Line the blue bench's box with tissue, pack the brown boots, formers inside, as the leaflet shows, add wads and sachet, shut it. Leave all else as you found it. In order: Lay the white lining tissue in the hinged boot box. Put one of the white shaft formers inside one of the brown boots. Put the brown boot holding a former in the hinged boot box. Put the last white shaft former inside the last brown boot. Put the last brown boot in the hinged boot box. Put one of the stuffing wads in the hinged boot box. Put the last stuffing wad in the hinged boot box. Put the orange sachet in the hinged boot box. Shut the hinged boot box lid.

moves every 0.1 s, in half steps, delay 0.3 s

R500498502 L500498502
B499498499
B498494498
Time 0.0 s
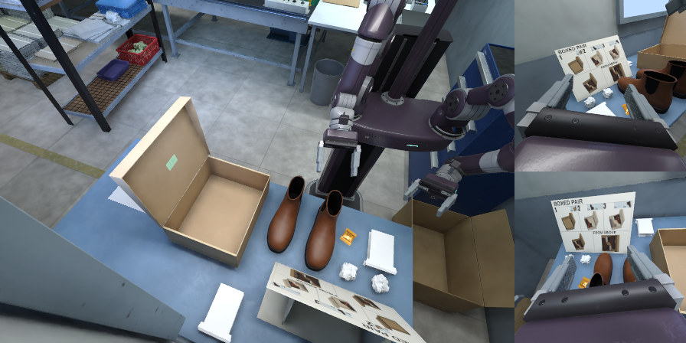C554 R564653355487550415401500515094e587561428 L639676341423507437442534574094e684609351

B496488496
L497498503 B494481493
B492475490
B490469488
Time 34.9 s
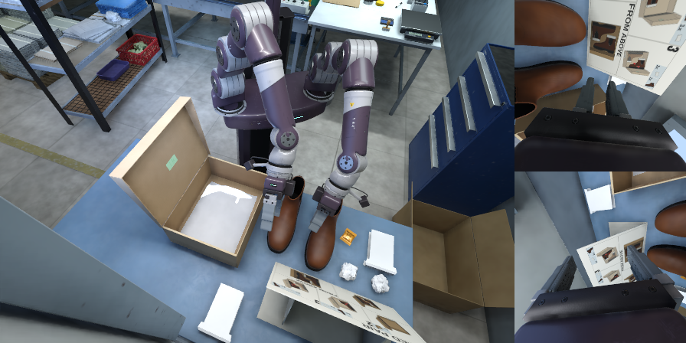C554 R515660316488577437532563571094e501568399 L550678320468585458463448423025e571586399

B533524484
B525519488
B516513492
B508507496
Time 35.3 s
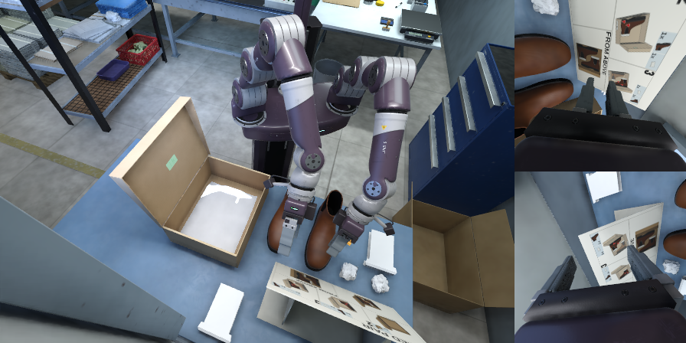C554 R526660299483577438537563568094e519568383 L561678301465585461458448426025e588586377

hold
hold
hold
hold
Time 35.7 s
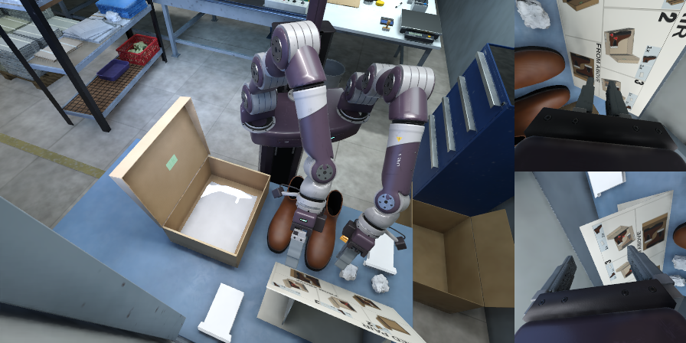C554 R528660295482577439539563567094e522568380 L564678296464585461456448427025e591586373

hold
hold
hold
hold
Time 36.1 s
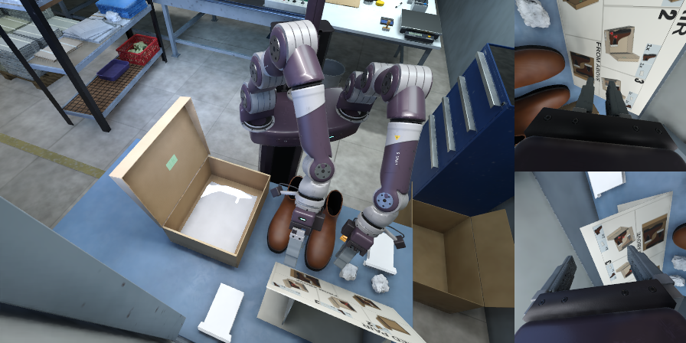C554 R528660295482577438539563567094e522568379 L563677296464585461456448427025e591586373

L499498504
hold
R496500501499500504500
R487502503500500508500
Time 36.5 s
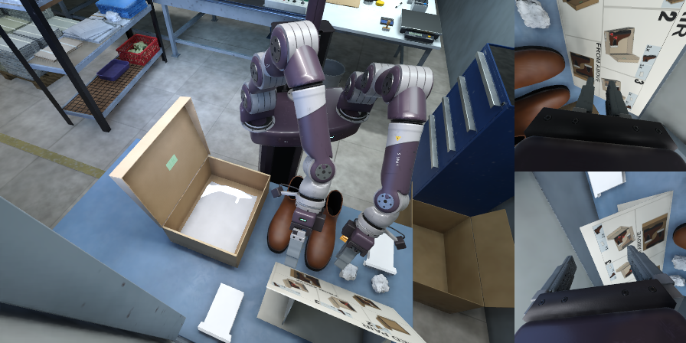C554 R528660295482577438539563567094e522568379 L563678296464585461456448427025e591586373

R467508503500500520500
R442512502497500534500
R430508493492496545500
R424502481487490548500
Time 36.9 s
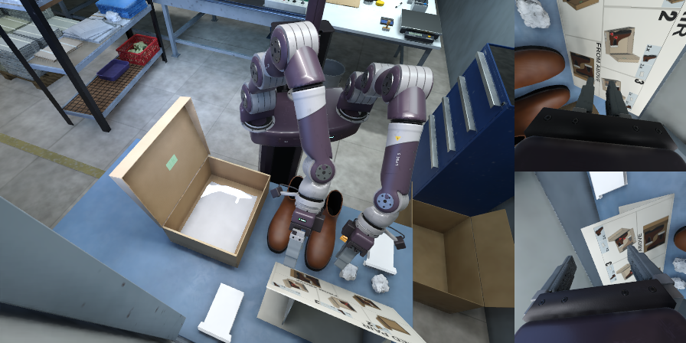C554 R526660295478576439535565567094e522569378 L563678296464585461456448427025e591586373

R433500471486482544500
R443500463488472536500
R451508461494462525500
R457520462502458517500
